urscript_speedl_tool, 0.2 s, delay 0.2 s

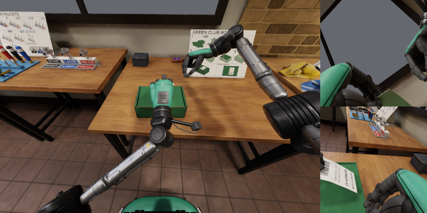R 128 269 462, -35 89 -29, -83 -15 53, 0, tips 15 41 124, 23 50 125, 6 51 125, -10 41 60, -21 40 55. L 23 257 362, 0 39 92, -1 92 -39, 0, tips 15 -41 124, 24 -53 125, 7 -52 125, -10 -43 56, -22 -42 51. Base. Head 0 34. Camera 434, 0 73 68, 100 0 0

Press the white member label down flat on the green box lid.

speedl(in_tool([0.000, 0.000, 0.000, 0.00, 0.00, 0.00]), a=5) # right
rq_move(255) # right
set_thumb([0.000, 0.000, 0.000]) # right
set_index([0.000, 0.000, 0.000]) # right
set_middle([0.000, 0.000, 0.000]) # right
set_ring([0.000, 0.000, 0.000]) # right
set_little([0.000, 0.000, 0.000]) # right
speedl(in_tool([0.000, 0.089, 0.025, 0.00, 0.00, 0.00]), a=5) # left
rq_move(255) # left
set_thumb([0.000, 0.000, 0.000]) # left
set_index([0.000, 0.000, 0.000]) # left
set_middle([0.000, 0.000, 0.000]) # left
set_ring([0.000, 0.000, 0.000]) # left
set_little([0.000, 0.000, 0.000]) # left
set_base([0.000, 0.000, 0.00])
set_head([0.00, 0.00])
